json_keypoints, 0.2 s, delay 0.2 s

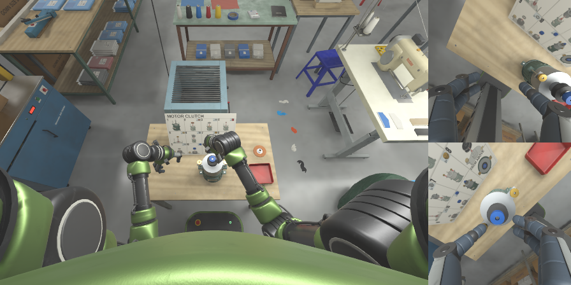R 427 3 1039, 0 0 -100, -69 -73 0, 45, tips 0 -32 145, 12 30 147, -12 30 147. L 376 212 1039, 0 0 -100, 50 -87 0, 66, tips 0 42 145, 12 -41 147, -12 -41 147. Base. Head 0 63. Camera 95 1 1824, 45 0 -89, 0 -100 0
{"right": {"points": [427.1, 2.8, 1158.7, 449.5, 26.1, 1038.7, 404.7, -21.0, 1038.8], "thumb": [0.0, -31.7, 145.2], "index": [11.5, 30.4, 146.7], "middle": [-11.5, 30.4, 146.7]}, "left": {"points": [376.0, 212.4, 1159.0, 397.6, 175.1, 1039.0, 354.6, 249.7, 1039.0], "thumb": [0.0, 42.3, 145.5], "index": [11.5, -40.9, 146.7], "middle": [-11.5, -40.9, 146.7]}, "base": [0.0, 0.0, 0.000], "head": [0.000, 1.098]}

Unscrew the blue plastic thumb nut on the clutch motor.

{"right": {"points": [429.6, 9.6, 1128.0, 450.2, 28.4, 1008.1, 409.3, -8.9, 1008.0], "thumb": [0.0, -24.8, 144.1], "index": [11.5, 23.9, 145.5], "middle": [-11.5, 23.9, 145.5]}, "left": {"points": [376.1, 212.4, 1158.8, 397.9, 175.1, 1038.9, 354.9, 249.7, 1038.8], "thumb": [0.0, 42.4, 145.7], "index": [11.5, -41.3, 146.9], "middle": [-11.5, -41.3, 146.9]}, "base": [0.2, -0.2, 0.000]}
